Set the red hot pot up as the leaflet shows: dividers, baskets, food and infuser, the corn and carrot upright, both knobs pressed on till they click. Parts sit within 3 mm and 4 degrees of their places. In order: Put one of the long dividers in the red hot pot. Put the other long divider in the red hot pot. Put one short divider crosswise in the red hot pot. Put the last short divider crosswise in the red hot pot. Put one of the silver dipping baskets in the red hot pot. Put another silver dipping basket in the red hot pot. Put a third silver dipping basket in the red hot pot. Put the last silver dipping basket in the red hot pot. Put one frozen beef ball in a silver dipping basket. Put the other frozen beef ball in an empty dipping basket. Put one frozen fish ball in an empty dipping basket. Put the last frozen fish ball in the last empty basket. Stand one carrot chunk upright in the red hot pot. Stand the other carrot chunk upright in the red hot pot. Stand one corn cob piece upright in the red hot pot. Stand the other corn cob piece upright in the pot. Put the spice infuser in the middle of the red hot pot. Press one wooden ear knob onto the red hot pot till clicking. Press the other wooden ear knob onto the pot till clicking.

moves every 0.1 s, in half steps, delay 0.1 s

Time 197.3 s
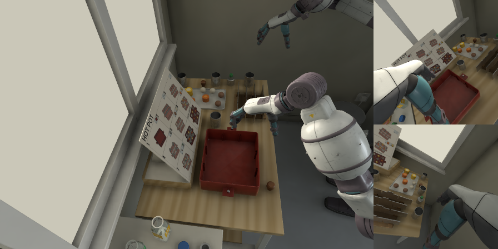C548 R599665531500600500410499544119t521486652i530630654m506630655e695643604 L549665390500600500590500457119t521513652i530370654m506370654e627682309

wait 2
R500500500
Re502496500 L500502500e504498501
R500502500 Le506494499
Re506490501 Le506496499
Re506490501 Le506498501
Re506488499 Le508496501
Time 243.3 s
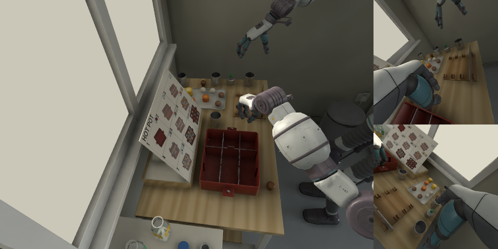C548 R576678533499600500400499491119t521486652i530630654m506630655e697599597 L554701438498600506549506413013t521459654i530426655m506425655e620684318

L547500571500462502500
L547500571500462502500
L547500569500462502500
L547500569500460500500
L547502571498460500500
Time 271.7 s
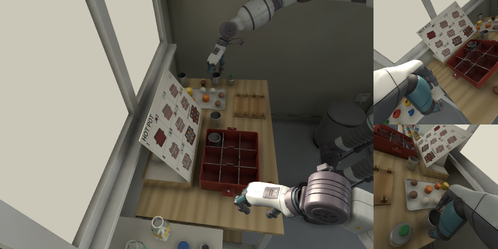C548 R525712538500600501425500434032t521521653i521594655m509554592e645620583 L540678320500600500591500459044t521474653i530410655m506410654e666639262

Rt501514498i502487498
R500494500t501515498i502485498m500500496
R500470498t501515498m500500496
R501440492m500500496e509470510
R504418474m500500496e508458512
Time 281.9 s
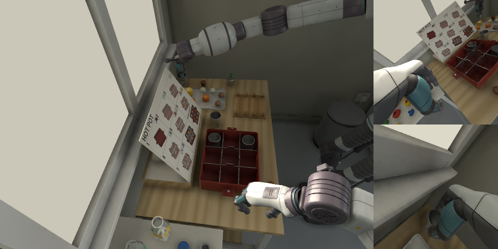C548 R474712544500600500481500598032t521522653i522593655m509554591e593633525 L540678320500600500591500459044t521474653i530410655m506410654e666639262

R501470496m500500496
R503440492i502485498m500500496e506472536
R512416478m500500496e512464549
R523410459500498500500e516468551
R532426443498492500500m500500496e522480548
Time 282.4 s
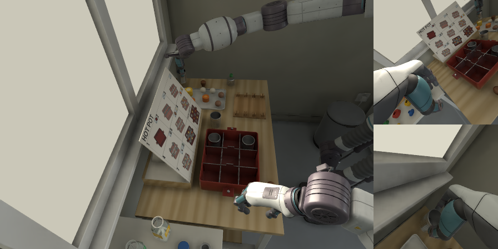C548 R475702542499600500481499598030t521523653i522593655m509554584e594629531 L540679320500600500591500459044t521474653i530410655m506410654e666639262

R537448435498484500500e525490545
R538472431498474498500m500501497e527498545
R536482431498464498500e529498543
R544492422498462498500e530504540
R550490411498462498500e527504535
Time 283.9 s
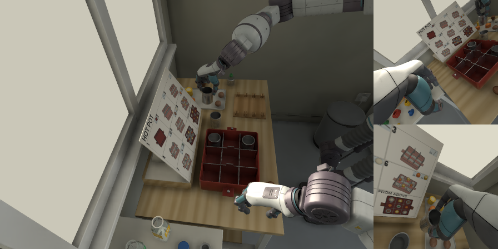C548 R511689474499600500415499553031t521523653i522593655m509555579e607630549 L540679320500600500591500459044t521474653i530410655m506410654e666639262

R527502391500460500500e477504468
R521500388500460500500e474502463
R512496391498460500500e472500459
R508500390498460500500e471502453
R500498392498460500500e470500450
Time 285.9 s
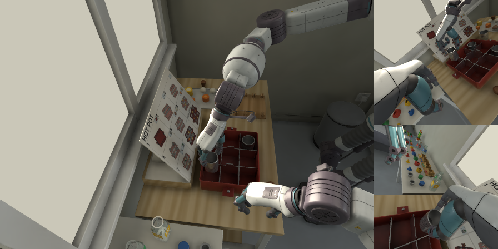C548 R507689376501600500425501434032t522523653i522593655m509556578e581626494 L540678320500600500591500459044t521474653i530410655m506410654e666639262

hold
hold
R500514502502500502500
R498532502501500504500
R498552502501500504500e507520497
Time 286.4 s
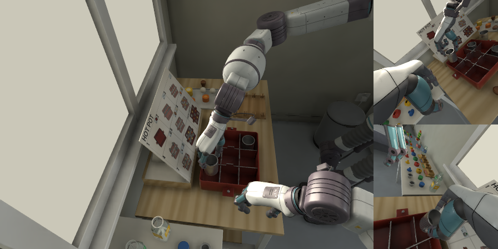C548 R506690375500600500425500434032t522523653i522593655m509556578e581627493 L540678320500600500591500459044t521474653i530410655m506410654e666639262

R498560502e507524495
R500566502e510530491
R502568502e512536490
R500552500e510526491
R500542498t502511498i501489498
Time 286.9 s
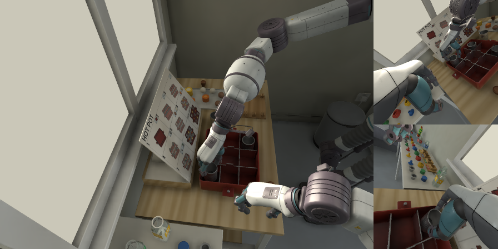C548 R506706376498600501425499434032t522523653i522593655m509556578e583634491 L540678320500600500591500459044t521474653i530410655m506410654e666639262

R500524500t500504500i500496500
Rt500499500i500501500
R500500502
hold
Rt500499500i500501500
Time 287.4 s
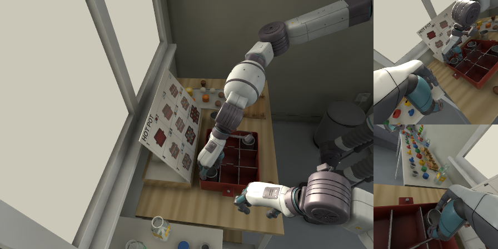C548 R506711375498600501425499434034t522521653i522595655m509556578e584637489 L540678320500600500591500459044t521474653i530410655m506410654e666639262

Rt500497500i500503500
Rt500495500i500504500m500499504
Rt500497500m500498509
R500496500t500499500i500501500m500498509
R500476502m500500508
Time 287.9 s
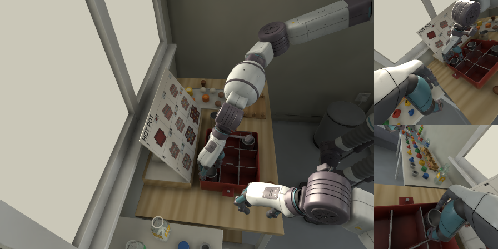C548 R506711375498600501425499434039t522517653i522599655m509555583e584637489 L540678320500600500591500459044t521474653i530410655m506410654e666639262

R500458510t500498500i500502500m500500505
R504456535t500497500i500503500m500500504
R509468564e503480567
R513482591e511484589
R513494604e520490597
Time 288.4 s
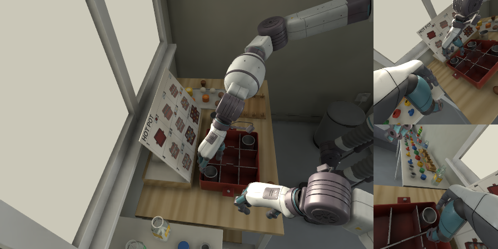C548 R507703382497600501425499434043t522515653i522601655m509554592e584633498 L540679320500600500591500459044t521474653i530410655m506410654e666639262

R514502610e526496598
R514500608501500496500e530494596
R514500608e533492593
R514500608e536490589
R514500608e540488588
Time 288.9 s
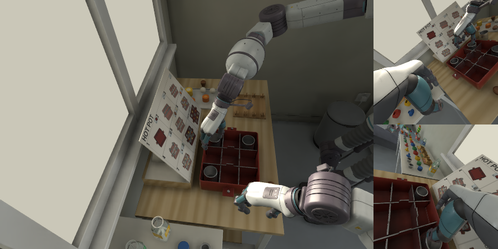C548 R511702410498600501424499434043t522514653i522602655m509554593e591632523 L540678320500600500591501459044t521474653i530410655m506410654e666639262

R514500608498500498500e543486584
R514500608e545486581
R514502608e548486577
R514504608e549486573
R513508602
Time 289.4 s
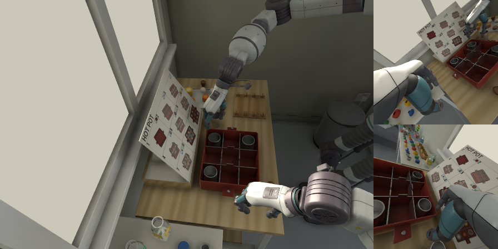C548 R515702438498600500425499434043t522514653i522602655m509554593e603628545 L540678320500600500591501459044t521474653i530410655m506410654e666639262

R511518577
R506524550500500498500
R503518521
R499508506
hold
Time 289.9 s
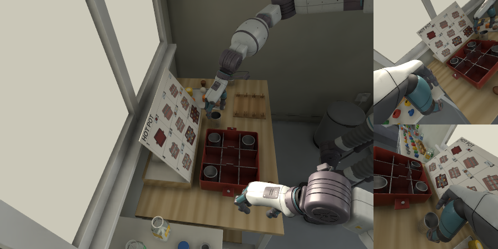C548 R518706456499600500425500434043t522514653i522602655m509554593e612628556 L540678320500600500591500459044t521474653i530410655m506410654e666639262

hold
R502512500
R502524500t500502500i500499500
R500530498t500506500i500496500
R498526498
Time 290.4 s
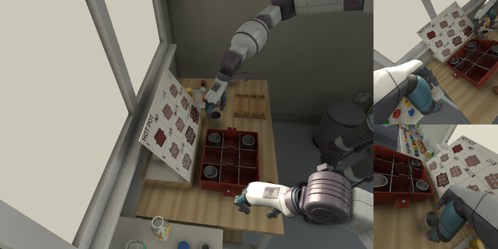C548 R518709456499600501425500434043t522515653i522602655m509554593e612630555 L540678320500600500591500459044t521474653i530410655m506410654e666639262

R500516500i500495500
Rt500504500i500495500
Ri500495500
R500500500t500504500i500494500
Rt500502499i500496499
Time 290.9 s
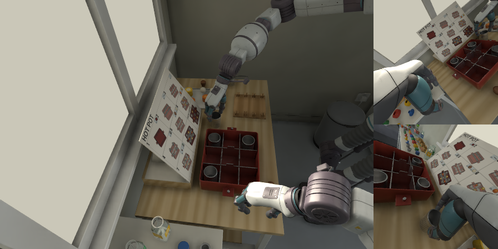C548 R518712456499600501425500434033t521521653i522594655m509554593e612631555 L540678320500600500591500459044t521474653i530410655m506410654e666639262

Rt501507499i501491499m500500497
Rt501513498i502487498m500499496
Rt501514498i502487498m500500496
R500496500t501516498i502486498m500500496
R500470498m500500496e495480505
R503440494m500500496e494466509
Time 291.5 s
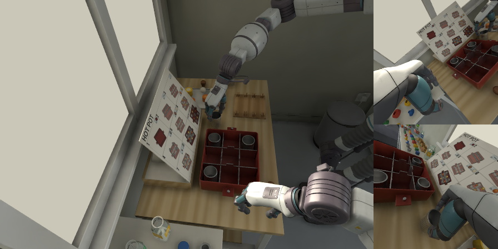C548 R518712456499600501425500434031t521522653i522592655m509554587e612631554 L540678320500600500591500459044t521474653i530410655m506410654e666639262

R510416479m500500496e492460509
R521410461e488462500
R533422437i502485497m500500496
R540440420
R548470409500498498500
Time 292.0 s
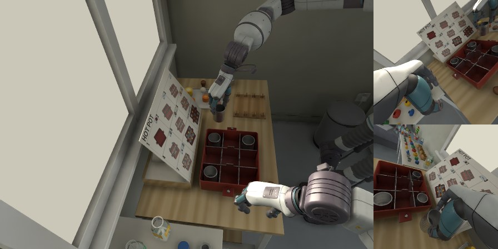C548 R523692446499600500425499434030t521522653i522592655m509554581e610623555 L540678320500600500591500459044t521474653i530410655m506410654e666639262

R549482405m500502499e466506460
R549494401e464510451
R548498399e463516443
R542498396e462518435
R538500395e461520429
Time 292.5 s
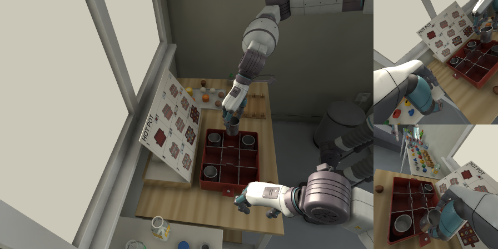C548 R535688420499600501425500434031t521522653i522592655m509556579e601625544 L540678320500600500591500459044t521474653i530410655m506410654e666639262

R532502394e460520422
R526502393e461518416
R521500390e463516409
R517498389e465514405
R512500391e468512401
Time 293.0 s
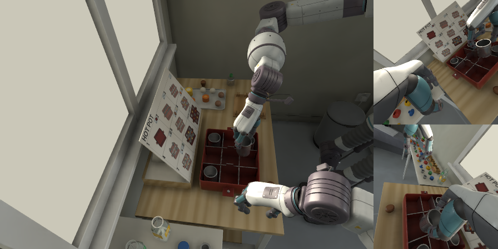C548 R542689392500600501425500434031t521522653i522592655m509556579e591629523 L540678320500600500591500459044t521474653i530410655m506410654e666639262

R510500394e472510404
R507502412e479508417
R505502434
R504500466
hold
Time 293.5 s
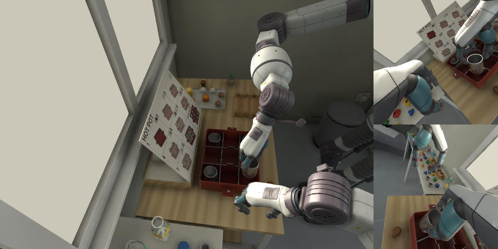C548 R544689369500600501425500434031t521522653i522592655m509556579e584632501 L540678320500600500591500459044t521474653i530410655m506410654e666639262

R500500502
hold
R500502500
R500516500502500502500
R498532500
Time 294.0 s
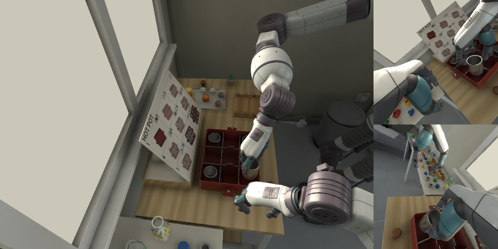C548 R544690369499600501425500434031t521522653i522592655m509556579e584632500 L540678320500600500591500459044t521474653i530410655m506410654e666639262

R498550500
R498560500e511528496
R500566500e511530496
R500566500e513532496
R502556500e511530496
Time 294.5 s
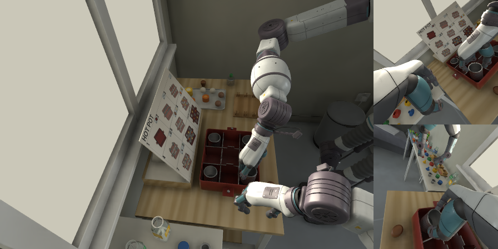C548 R543704369499600501425500434031t521522653i522592655m509556579e586638498 L540678320500600500591500459044t521474653i530410655m506410654e666639262

R500540500t502511499i501489499e509520497
R500522500t500504500i500496500
R500508500t499500500i500501500
R500500500t500499500
hold
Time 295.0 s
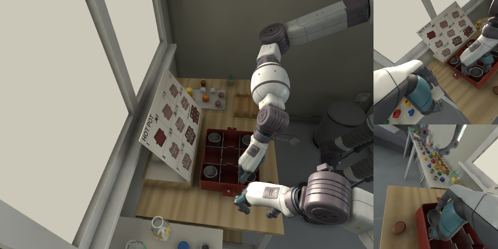C548 R543711369498600501425500434034t521521653i522594655m509556579e588643498 L540678320500600500591500459044t521474653i530410655m506410654e666639262

Rt500499500i500501500
Rt500497500i500503500
Rt500496500i500504500
Rt500497500m500499502
R500496500t500499500m500499507
R500478502m500498509
R498462510t500501500m500499509
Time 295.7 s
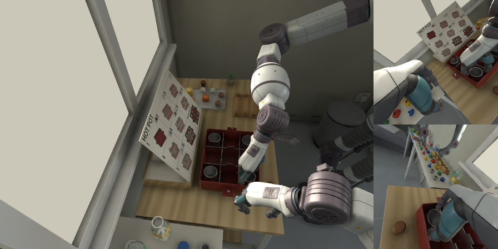C548 R543711369498600501425500434039t521517653i522598655m509555582e588643498 L540678320500600500591500459044t521474653i530410655m506410654e666639262

R496460536m500500506
R495472566t500502500i499498500m500501504e505476564
R490484596t500505500i500495500e514478587
R488488609498500502500i500495500e524480599
R487496613t500505500i500495500e531484603
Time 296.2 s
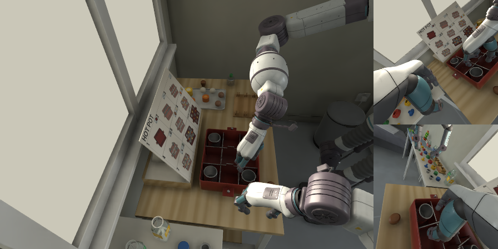C548 R542703381498600501425499434036t521519653i521596655m509554592e589638510 L540678320499600500591501459044t521474653i530410655m506410654e666639262

R489496614t500504500i500496500e536482599
R489502614t500504500e539482596
R487500611498500500500t500503499i500495499e541480592
R487500611t500501500i500499500e546478589
R489500614e548476585
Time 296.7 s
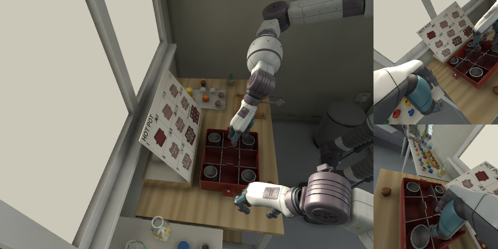C548 R539702410497600500425497434026t521526653i522590655m509554592e599634536 L540679320499600500591501459044t521474653i530410655m506410654e666639262

R489500614500502500500e549474581
R487502613e552474578
R487500613498500500500e553472572
R487500613t500501500e555468568
R489502612500500500500e554470564
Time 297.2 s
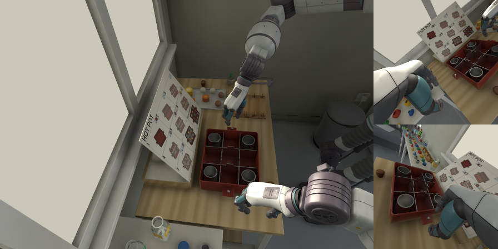C548 R536702440496600499425496434026t521526653i522590655m509554592e613627557 L540678320499600500591501459044t521474653i530410655m506410654e666639262

R487498611500500502500e553470558
R487500613e554470554
R487500613498500500500e554470550
R489502614e551472545
R489504614e550476541
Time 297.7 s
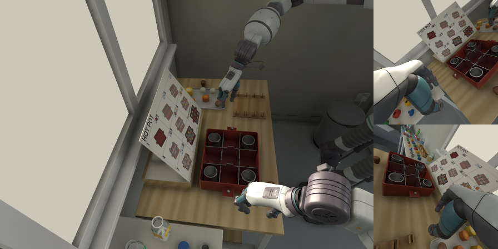C548 R534702470495600498425495434025t521526653i522590655m509554592e627619572 L540678320499600500591501459044t521474653i530410655m506410654e666639262

R487506613500502502500e549480537
R488516609498500502500e546486530
R488532606e539496523
R488542593
R493554564
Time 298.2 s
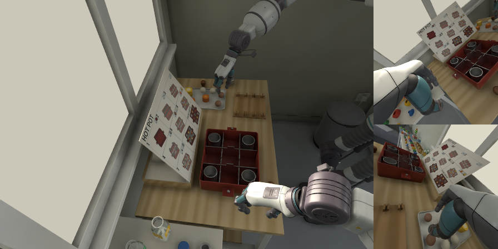C548 R531705499494600496425493434025t521526653i522590655m509554592e639615581 L540678320499600500591501459044t521474653i530410655m506410654e666639262

R496552534
R498530510
R500510502
hold
hold
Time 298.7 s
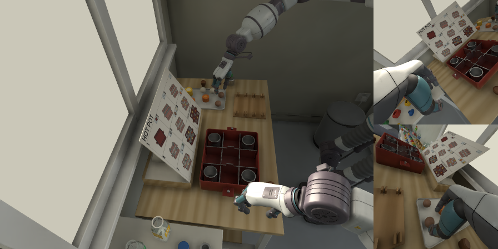C548 R530715508495600496425493434025t521526653i522590655m509554592e641619581 L540678320500600500591500459044t521474653i530410655m506410654e666639262

R502514498
R504528499t500502500i500498500
R504536499t500505500i501495500
R500532500t500505500i501494500
R500518498t500505500i501495500e493502495
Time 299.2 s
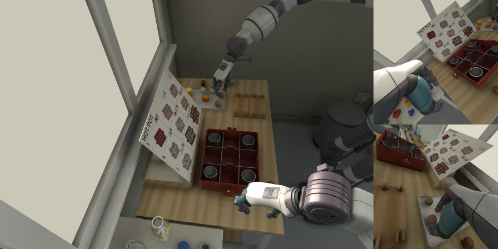C548 R531720508495600496425494434022t521528653i522588655m509554592e641622580 L540679320500600500591500459044t521474653i530410655m506410654e666639262

Rt500505500i500495500
Rt500505500i500495500
R500502500t500505500i501495500
Rt500502499i500497499
Rt500502499m500500498
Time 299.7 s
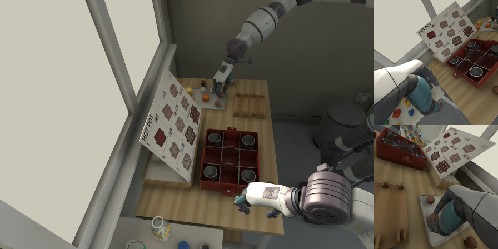C548 R531722508495600496425493434013t521535654i523581655m509554592e640622579 L540678320500600500591500459044t521474653i530410655m506410654e666639262

Rm500500496
hold
Rm500500497
hold
hold
R500472498
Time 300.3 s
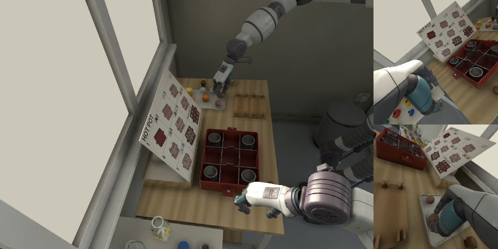C548 R530722508495600496425493434013t521535653i523581655m509555588e640622579 L540678320500600500591500459044t521474653i530410655m506410654e666639262

R499442494
R494418477
R494418454
R488428429502500498500e464470488
R483448410505500495500e445474475
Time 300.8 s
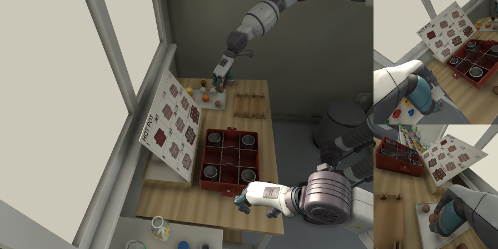C548 R530708503494600496425493434013t521535653i523581655m509555588e640617581 L540678320500600500591500459044t521474653i530410655m506410654e666639262

R481468397505500493500e430488460
R479478395508500491500e425496451
R481492393507500493500e425502443
R480496393505500495500e425504439
R480498393505500495500e428506435
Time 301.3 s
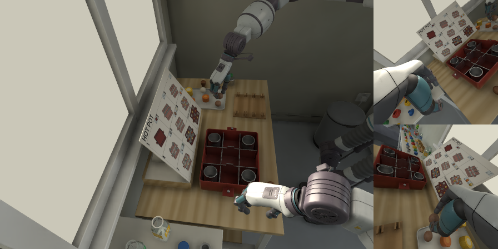C548 R525699478500600502425501434013t521535653i523581655m509555588e623614570 L540679320500600500591500459044t521474653i530410655m506410654e666639262

R481502393505500495500e428510431
R480498391505498497500e431506426
R481500393505500495500e434504422
R482500391505500495500e433502416
R480500393507500493500e436502410
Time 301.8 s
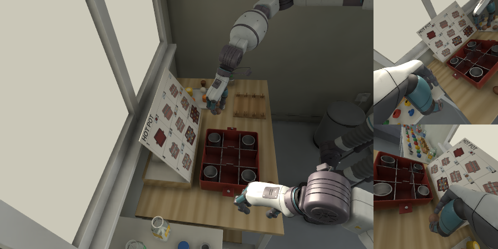C548 R520699450505600506425508434013t521535653i523581655m509555588e604615551 L540678320500600500591500459044t521474653i530410655m506410654e666639262

R480500393507500493500e441502407
R481498397505500495500e449502408
R486504414e462504427
R490502438
R495502469
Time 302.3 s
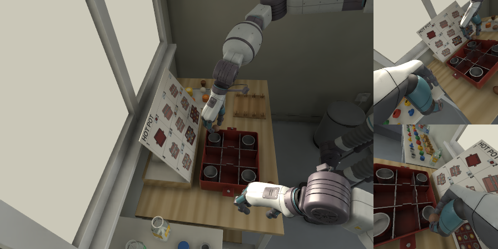C548 R515699423511599510426515435013t521535653i523581655m509555588e589616528 L540679320500600500591500459044t521474653i530410655m506410654e666639262

hold
hold
hold
R500512500
R498522498
